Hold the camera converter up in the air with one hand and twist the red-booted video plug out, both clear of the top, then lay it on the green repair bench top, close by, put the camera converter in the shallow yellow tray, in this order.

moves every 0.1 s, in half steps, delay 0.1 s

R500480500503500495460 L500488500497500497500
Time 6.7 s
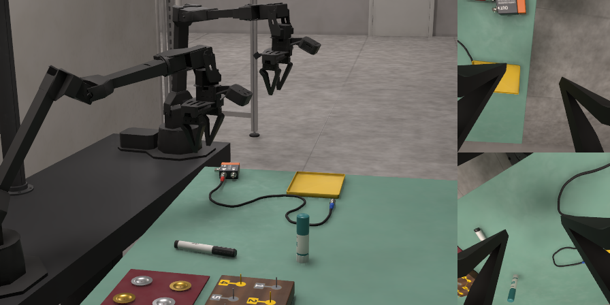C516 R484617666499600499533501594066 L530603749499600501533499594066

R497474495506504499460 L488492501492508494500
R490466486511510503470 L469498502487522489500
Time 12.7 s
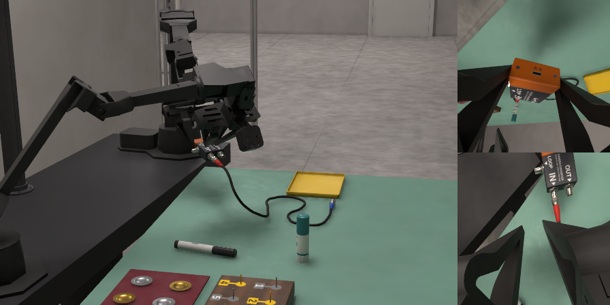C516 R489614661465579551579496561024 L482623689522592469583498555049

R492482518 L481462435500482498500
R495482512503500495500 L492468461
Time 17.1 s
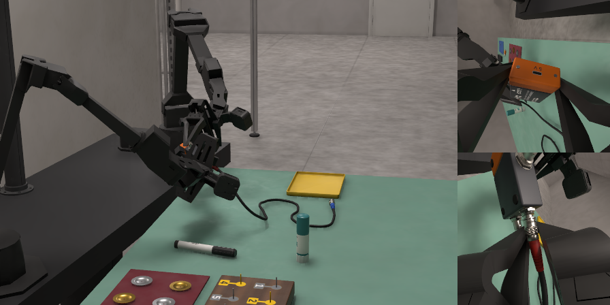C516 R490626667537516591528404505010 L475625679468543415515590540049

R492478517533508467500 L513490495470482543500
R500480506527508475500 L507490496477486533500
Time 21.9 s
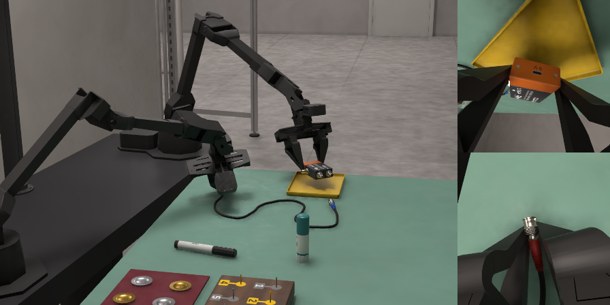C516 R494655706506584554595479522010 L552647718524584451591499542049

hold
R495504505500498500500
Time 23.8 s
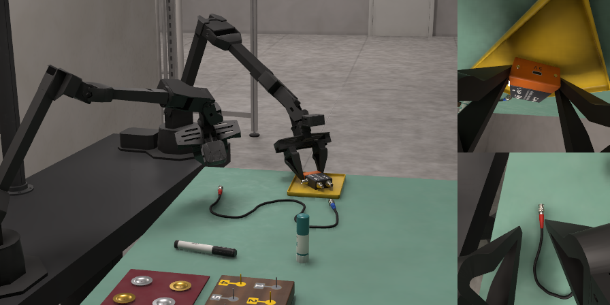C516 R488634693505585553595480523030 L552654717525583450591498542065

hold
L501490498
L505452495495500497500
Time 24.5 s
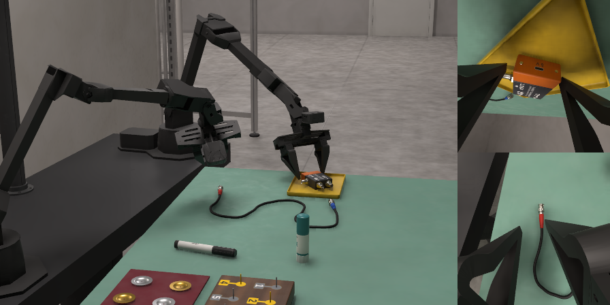C516 R488634693505585553595480523030 L552647717524583450591500542065

L503370520
L501386520
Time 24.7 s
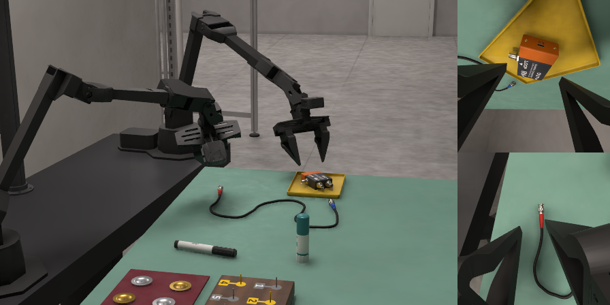C516 R488634693505585553595480523030 L552638719525583449590499543065

L500400516
L501422510
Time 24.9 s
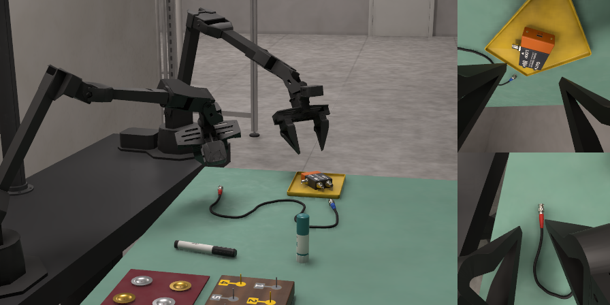C516 R488634693505585553595480523030 L551632721525583449590499543065

L503440505
hold
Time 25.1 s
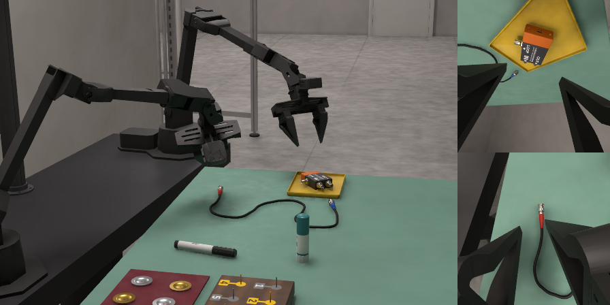C516 R488634693505585553595480523030 L551629722525583449591499542065

hold
hold
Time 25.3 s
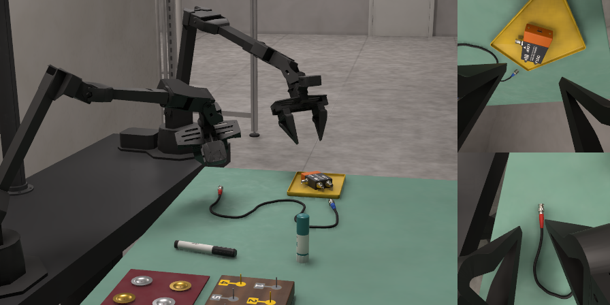C516 R488634693505585553595480523030 L550629722525583449591499542065

hold
hold
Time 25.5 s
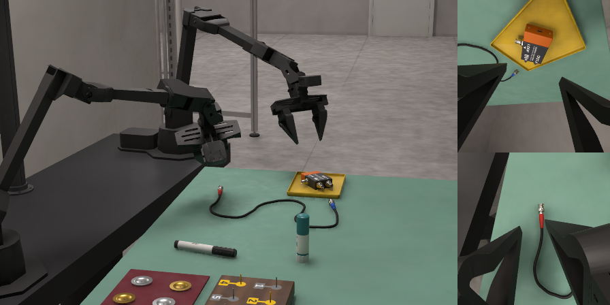C516 R488634693505585553595480523030 L550629722525583449591499542065

hold
hold
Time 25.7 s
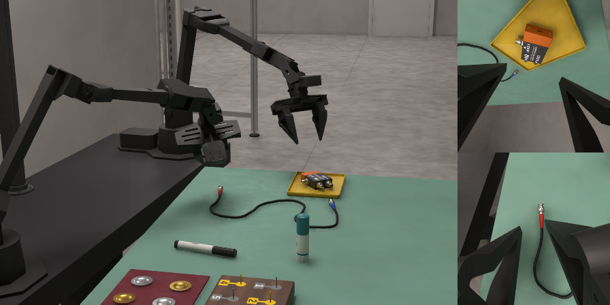C516 R488634693505585553595480523030 L550629722525583449591499542065

hold
hold
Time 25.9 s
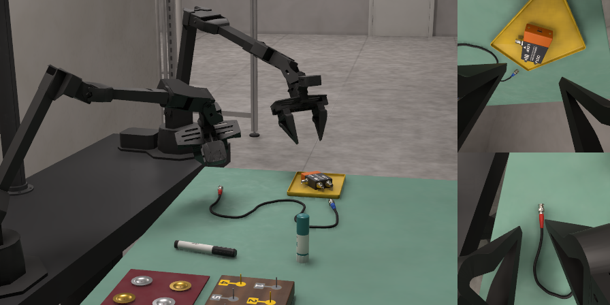C516 R488634693505585553595480523030 L550629722525583449591499542065

hold
hold
hold
hold
hold
hold
hold
hold
hold
hold
hold
L508460498494498493500
done
